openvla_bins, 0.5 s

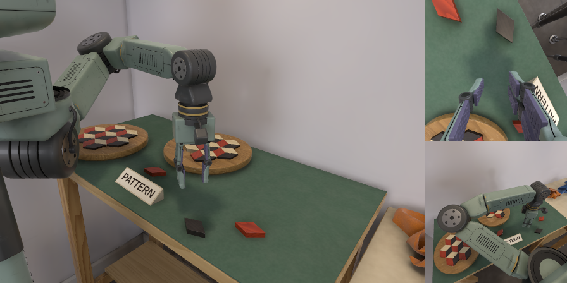R -45 79 685, -3 92 39, -97 7 -24, 42. Base. Camera 1270, 3 -92 -38

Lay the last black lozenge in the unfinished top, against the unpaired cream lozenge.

133 165 70 128 134 130 90 128 128 128
